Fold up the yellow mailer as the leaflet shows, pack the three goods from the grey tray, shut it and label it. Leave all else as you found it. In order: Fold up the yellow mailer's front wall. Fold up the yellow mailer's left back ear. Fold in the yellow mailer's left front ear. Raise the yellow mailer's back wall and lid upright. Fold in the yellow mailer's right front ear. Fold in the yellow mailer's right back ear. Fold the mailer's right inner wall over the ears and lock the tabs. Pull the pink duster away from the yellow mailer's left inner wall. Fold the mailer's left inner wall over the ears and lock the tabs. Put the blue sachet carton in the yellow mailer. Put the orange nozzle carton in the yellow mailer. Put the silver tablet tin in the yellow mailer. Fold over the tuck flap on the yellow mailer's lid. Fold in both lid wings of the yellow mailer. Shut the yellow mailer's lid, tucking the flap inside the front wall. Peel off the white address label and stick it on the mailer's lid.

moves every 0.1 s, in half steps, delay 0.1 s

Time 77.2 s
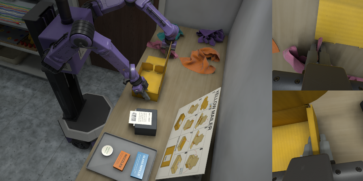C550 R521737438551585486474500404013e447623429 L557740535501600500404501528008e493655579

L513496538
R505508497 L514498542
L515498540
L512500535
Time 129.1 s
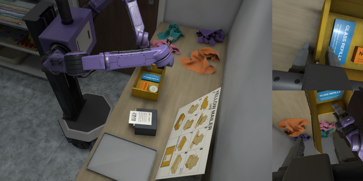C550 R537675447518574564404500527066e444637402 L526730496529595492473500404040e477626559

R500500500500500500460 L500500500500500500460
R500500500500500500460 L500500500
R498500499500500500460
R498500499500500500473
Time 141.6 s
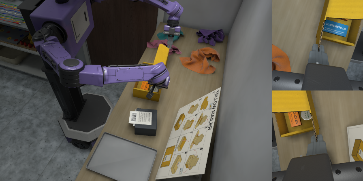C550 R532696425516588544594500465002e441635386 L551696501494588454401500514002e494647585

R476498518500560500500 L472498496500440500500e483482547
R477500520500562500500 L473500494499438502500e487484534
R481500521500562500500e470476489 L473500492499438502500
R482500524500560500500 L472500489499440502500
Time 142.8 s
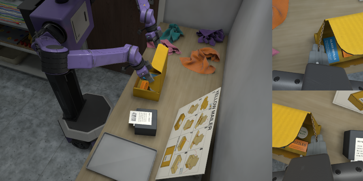C550 R522696436552586504511498401002e432618386 L537696496543586472443502418002e491635591

R480514530501554477500e542488534 L470514482488446479500e515494452
R478522525500542466500 L468522488484456470500
R471530520497530457500 L464530495483470459500
R464540516493516450500 L461538503484484451500e510540480
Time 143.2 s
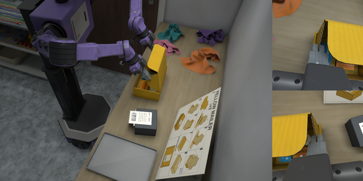C550 R519699441562577485478499402002e439615392 L532699493561578484474500403002e494634583

R462546513488508444500 L460544507484492445500e510564480
R467544511489502448500 L466542508485498447500
R472540508489500455500 L473538506487500454500
R482526505494500471500 L482524503492500470500
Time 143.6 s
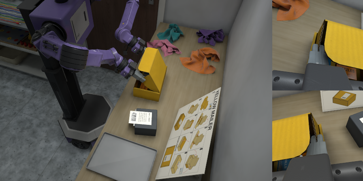C550 R513706443582553476471502404002e447624394 L525706494583553482480497402002e495643579

R489516503 L491512501496500484500
R496504501499500496500
R497502501
L500498500
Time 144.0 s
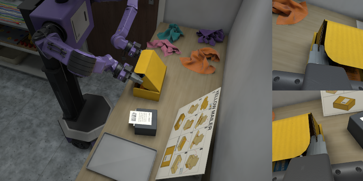C550 R511709444588540475472503404002e450631396 L523709495589541480479497402002e495648577

hold
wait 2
L500496500
hold
hold
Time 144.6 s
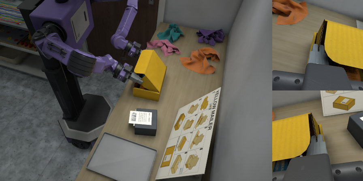C550 R511709444588541475472503404002e450631396 L523709495589541480479497402002e495648577

hold
R500500500500500500540
R500500500500500500540
R500500500500500500540
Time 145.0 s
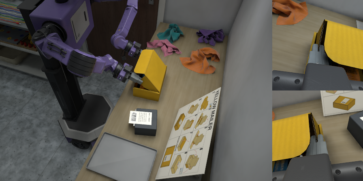C550 R510709444588541475472503404019e450631396 L523709495589541480479497402002e495648577

R500500500500500500540
R500500500500500500540
R500500500500500500513
hold
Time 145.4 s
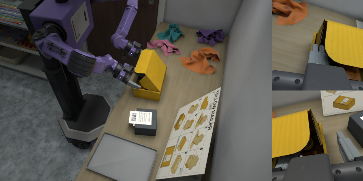C550 R511709444588541475472503404086e450631396 L523709495589541480479497402002e495648577

R491506503
R477516507500502500500
R458526502500512500500e501554490
R445532487500524500500e488594477
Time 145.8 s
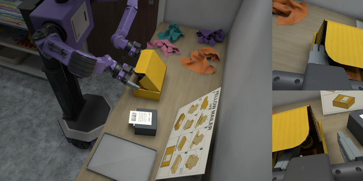C550 R507711445587541474470503405086e451635396 L523709495589541480479497402002e495648577

R442526459500540500500e469608463
R444514437500552500500e443624453
R449504421500558500500e414640453
R451500416500558500500e390650458
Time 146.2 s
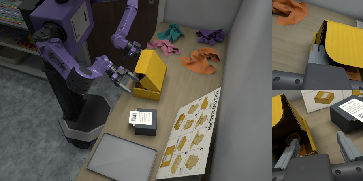C550 R498714436577541451445503417086e443656388 L523709495589541480479497402002e495648577

R454500412498556499500e380646475
R458496412497550501500e383624491
R489486415500522508500e413530471
R525472420505486518500e431436447
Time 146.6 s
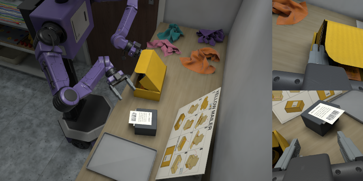C550 R491714421558543431423501436086e423676384 L523709495589541480479497402002e495648577

R560460435509450526500e431374433
R575458452512430529500e411380443 L501500498
R578456463512422529500
R578454470514418529500
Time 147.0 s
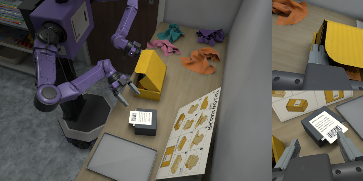C550 R502708411569557456450495414086e410656374 L523709494589541480479497402002e495648577

R572454483515418528500
R565456501515418528500
R551462532515420526500
R538466560515420528500
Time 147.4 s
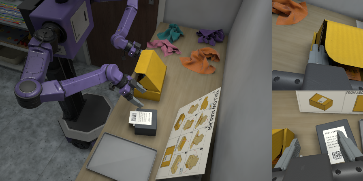C550 R512701409571570491491496400086e402649372 L523709494589541480479497402002e495648577

R526472585515420528500
R520474598513420527500
R514476603512420529500e589504517
R512476604514420529500e599508524
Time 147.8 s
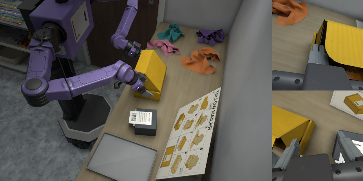C550 R517696423553580527537507407086e410647373 L523709494589541480479497402002e495648577

R508476603514418529500e614510537
R506474602514420529500
R505472600514420529500
R505472598514422529500
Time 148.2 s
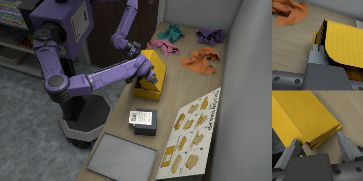C550 R519691443513583554577526441086e434648382 L523709494589541480479497402002e495648577

R507486600511432524500
R508504603509444519500e602508590
R506526596505466512500e570520572
R503542585
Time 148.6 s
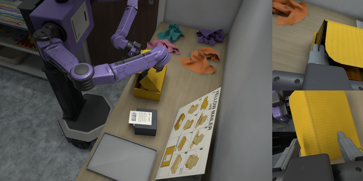C550 R520690458483580558588538472086e449648393 L523709494589541480479497402002e495648577

R500544561
R494538540500500500500
R494524519
hold
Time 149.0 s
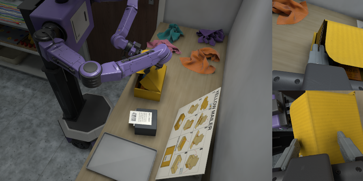C550 R520697469480580557589540476086e455652401 L523709495589542481480497402002e495648577

hold
hold
L501494496499500497540
L501494496499500497540
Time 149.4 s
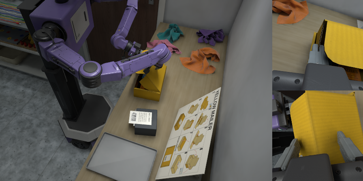C550 R520697469481580557589539475086e455652400 L523709495589542481480497402004e495648577

L500498500501500498540
L500500500501502498540
L499500502500502500535
L500500500500500500500
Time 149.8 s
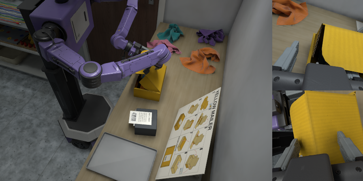C550 R520698469480580557589539476086e455652401 L523709494589540480480497402094e495648577

hold
L491508503
L478518510
L466528527500492500500
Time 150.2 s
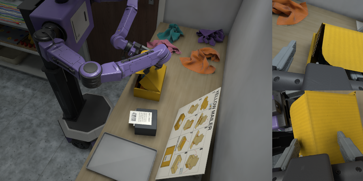C550 R520698469480580557589539476086e455652401 L522709495589541480480497402094e495649577

L464532548500480500500
L473524580500460500500e482580532
L487512605500442500500e469600545
R497506501499498496500 L510498610502444513500e472558563
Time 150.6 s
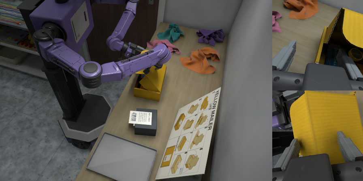C550 R520698469480580557589540476086e455652401 L517714507591541498500497400094e493661581

R495510503499496491500 L534486594502460528500e481496567
R493518502496494486500 L557474553501492544500e489436576
R491522501497496482500 L571468514498520554500e487414577
R491526501495498482500 L576464484494540561500e481422569
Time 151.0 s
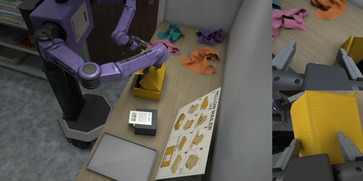C550 R519700470485582555592532478086e454653399 L524711519579560510512500401094e490656594

R492526500496500480500 L578460472491548562500
R494526500494500479500 L577462461491548562500
R496528499494500479500 L577466446491546562500
R499522497496500484500 L567482418492536552500e530488438
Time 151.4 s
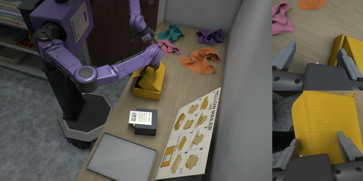C550 R518703470494585553595521477086e451654396 L536706514555583490488496401094e487648600

L556502394496524541500e543502396
L542524377500512527500e542518371
L536532371504506520500e535516354
L532536370504502516500e523520346
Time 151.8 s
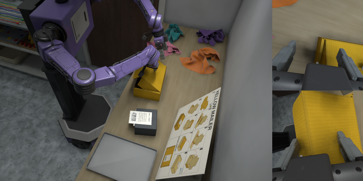C550 R517705470499585552596516477086e449655394 L546706496532593482476489403094e494647586

L529538373504502514500e508522339
L524546388504502516500e490534348
Re501500503 L515558410505502516500
L502574446505502518500
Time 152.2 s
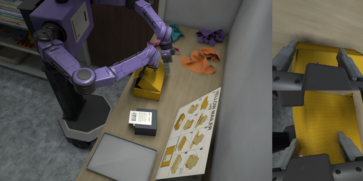C550 R518705470498585552596516477086e449655394 L551712475522596484476489404094e496650558

L493578475505502516500
L487564496505502518500
L480544502506502521500
L484520504505502516500
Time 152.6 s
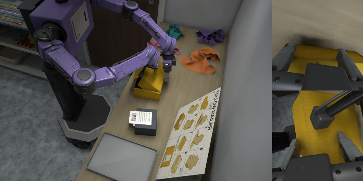C550 R518705470498585552596516477086e449655394 L550725471509599487476489404094e491658541

hold
hold
R500502500
hold
hold
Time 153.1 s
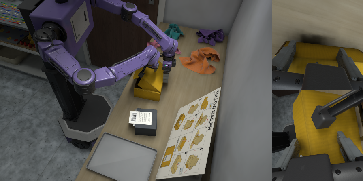C550 R517705470498585552596516477086e449655394 L549726471505599488476490404094e490658538

R503510499497502495500
R505520497497502491500
R508528496496502486500
R508530496496500486500
R509528497496500486500
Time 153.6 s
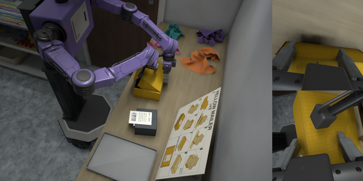C550 R518708470502586551596511476086e448656393 L549726471505599488476490404094e490658538

R508526496496500486500
R508524496497500489500
R507522498497500489500
R505520497496500486500
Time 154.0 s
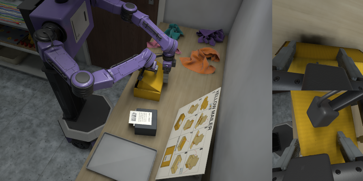C550 R519712469510586549597502476086e447658392 L549726471505599488476490403094e490658538

R503520499496500484500
R501520498495500484500e483512488
R496516501495500482500e483512488
R494516500495500482500e481512488
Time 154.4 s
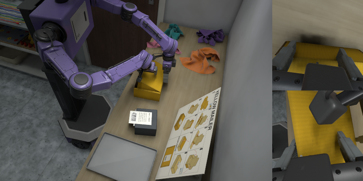C550 R519715469518586547597493476086e444660390 L549726471505599488476490403094e490658538

R491512501495500482500e483508488
R491510501
hold
hold
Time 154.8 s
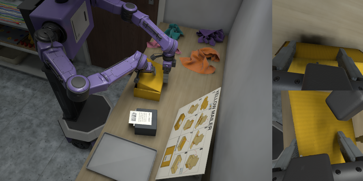C550 R518717470526585545596483477087e442661389 L549726471505599488476490404094e490658538

R500502500500500500500
hold
hold
R496500501503500509507
R491498503505498518500
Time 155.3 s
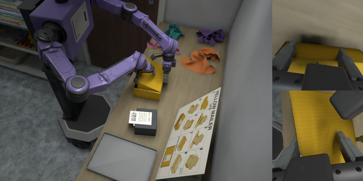C550 R518717470527585545596482477087e442661389 L549726471505599488476490404094e490658538

R491500503506498527500
R491502503506498529500
R491508501507500525500
R493508502504500520500
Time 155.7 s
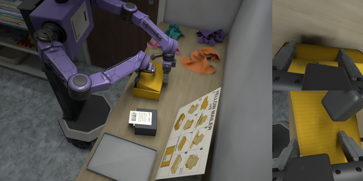C550 R516716470514587548597497477094e444660390 L549726471505599488476490404094e490658538

R494494500
R491476501e504494501
R469464507
R443462516
